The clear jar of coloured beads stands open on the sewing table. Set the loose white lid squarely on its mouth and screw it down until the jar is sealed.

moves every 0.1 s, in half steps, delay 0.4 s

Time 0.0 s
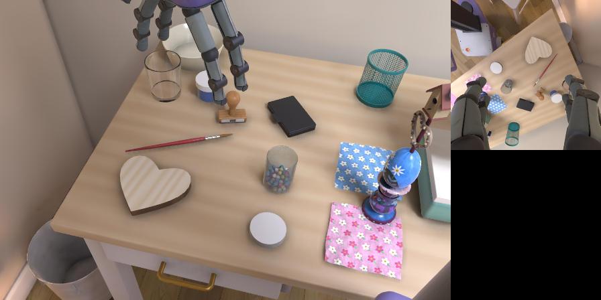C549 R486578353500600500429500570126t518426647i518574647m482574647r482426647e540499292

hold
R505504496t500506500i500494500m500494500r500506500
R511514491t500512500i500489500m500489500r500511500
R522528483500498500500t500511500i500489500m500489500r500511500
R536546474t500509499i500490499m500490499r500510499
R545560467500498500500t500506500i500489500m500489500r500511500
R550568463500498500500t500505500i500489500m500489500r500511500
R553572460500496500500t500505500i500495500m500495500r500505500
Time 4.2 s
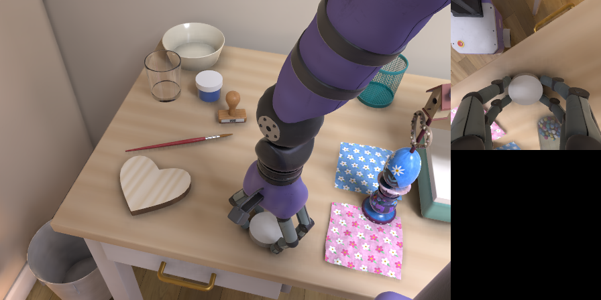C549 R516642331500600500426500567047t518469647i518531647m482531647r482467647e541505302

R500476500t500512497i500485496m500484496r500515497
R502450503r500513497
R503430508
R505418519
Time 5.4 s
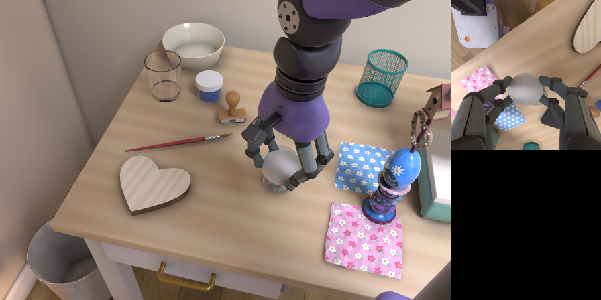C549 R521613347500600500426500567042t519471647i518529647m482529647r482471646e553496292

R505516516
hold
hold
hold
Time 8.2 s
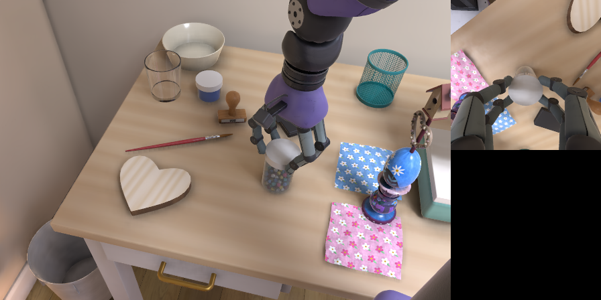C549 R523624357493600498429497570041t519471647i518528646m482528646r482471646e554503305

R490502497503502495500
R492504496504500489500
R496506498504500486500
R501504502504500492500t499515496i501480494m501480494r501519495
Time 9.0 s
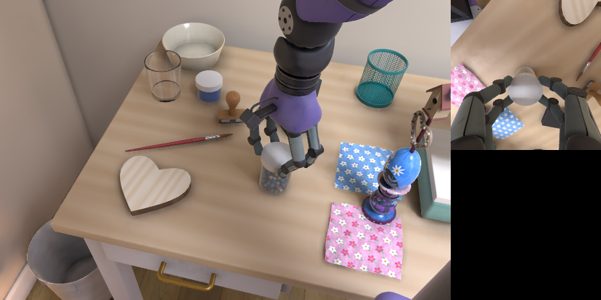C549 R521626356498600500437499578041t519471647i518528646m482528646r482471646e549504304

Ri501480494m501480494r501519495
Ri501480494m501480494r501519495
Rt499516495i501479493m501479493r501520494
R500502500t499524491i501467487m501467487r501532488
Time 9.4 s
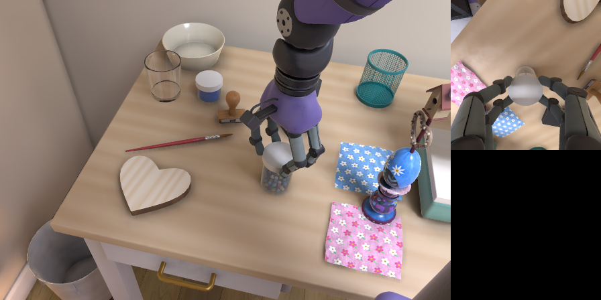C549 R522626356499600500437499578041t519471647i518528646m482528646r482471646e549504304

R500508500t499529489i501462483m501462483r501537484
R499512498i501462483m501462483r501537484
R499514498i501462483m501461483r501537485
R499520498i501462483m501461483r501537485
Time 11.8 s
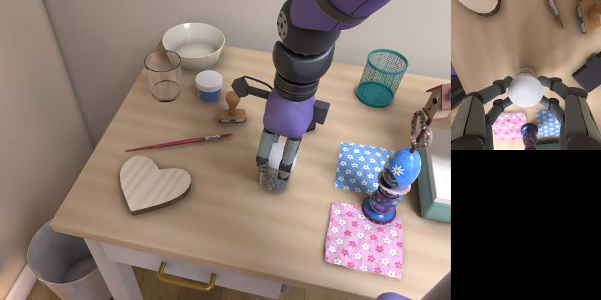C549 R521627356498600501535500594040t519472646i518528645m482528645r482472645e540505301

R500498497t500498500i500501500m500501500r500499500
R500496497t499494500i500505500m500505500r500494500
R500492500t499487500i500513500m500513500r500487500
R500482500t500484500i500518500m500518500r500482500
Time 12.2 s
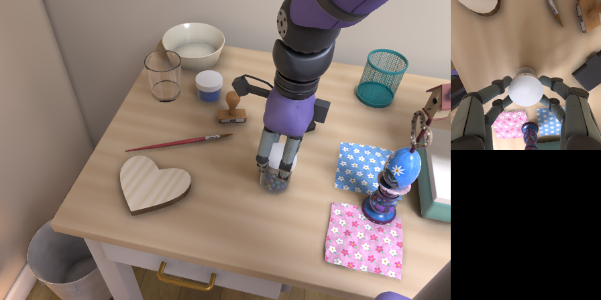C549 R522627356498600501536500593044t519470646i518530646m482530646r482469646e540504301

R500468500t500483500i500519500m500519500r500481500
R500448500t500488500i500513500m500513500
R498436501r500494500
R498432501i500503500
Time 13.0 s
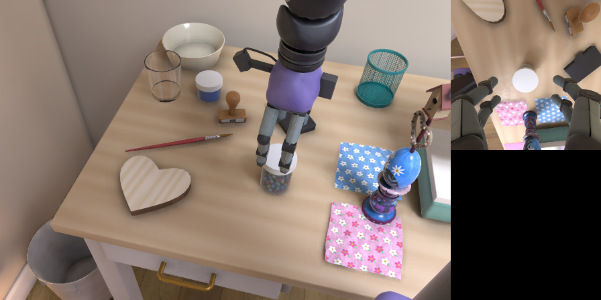C549 R521614356499600500536500593092t518446646i518554646m482554646r482446646e543500295

R500496500
R500500500
hold
hold
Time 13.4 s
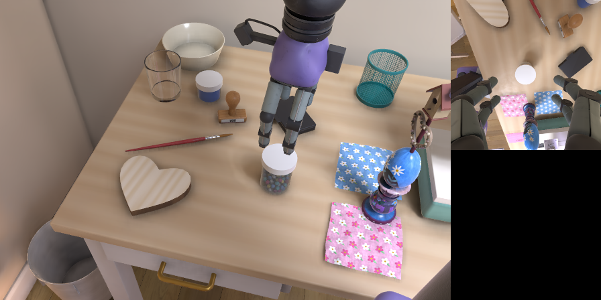C549 R521604356499600500536500593093t518445646i518554646m482554646r482446646e545497290

hold
hold
hold
hold
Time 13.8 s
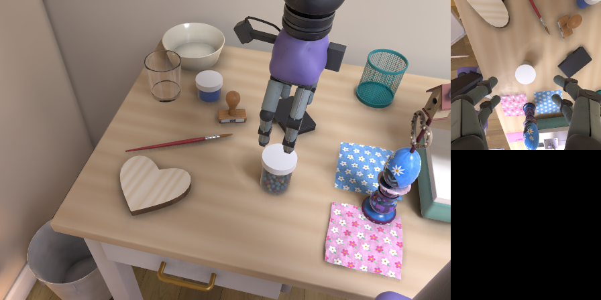C549 R521604356499600500536500593093t518445646i518554646m482554646r482446646e545497290

hold
hold
hold
hold
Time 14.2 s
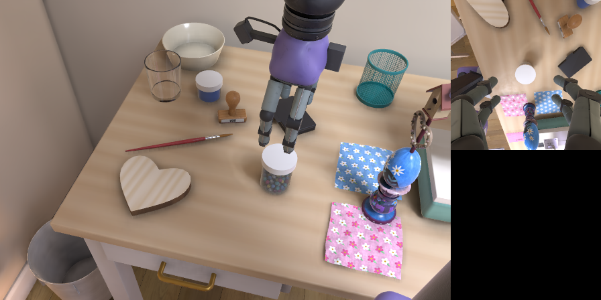C549 R521604356499600500536500593093t518445646i518554646m482554646r482446646e545497290

hold
hold
hold
hold
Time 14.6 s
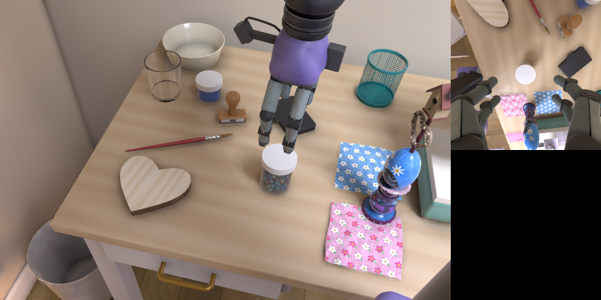C549 R521604356499600500536500593093t518445646i518554646m482554646r482446646e545497290

hold
hold
hold
hold
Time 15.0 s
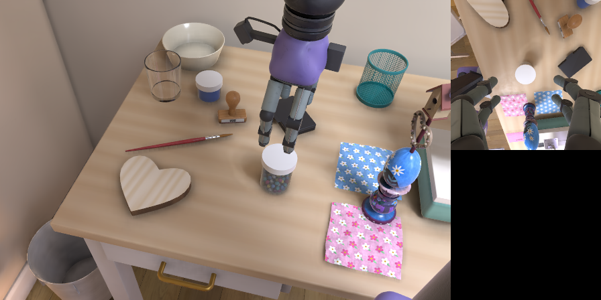C549 R521604356499600500536500593093t518445646i518554646m482554646r482446646e545497290

hold
hold
hold
hold
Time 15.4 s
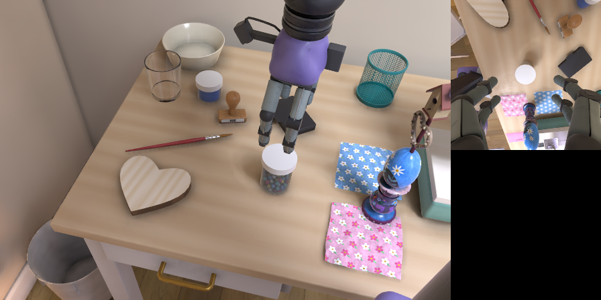C549 R521604356499600500536500593093t518445646i518554646m482554646r482446646e545497290

done
